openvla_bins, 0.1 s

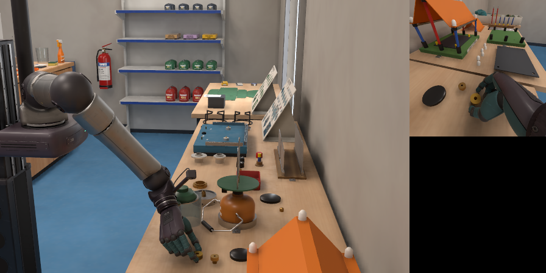R -22 308 1208, 56 81 15, -13 27 -95, 23, tips 15 21 124, 16 74 126, 6 43 74, -10 40 66, -21 39 59. Base. Camera 632, 0 -96 -27

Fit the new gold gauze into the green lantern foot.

128 128 128 128 128 128 47 129 132 128 128 124 128 128 128 128 128 128 128 128 128 128 128 128 128
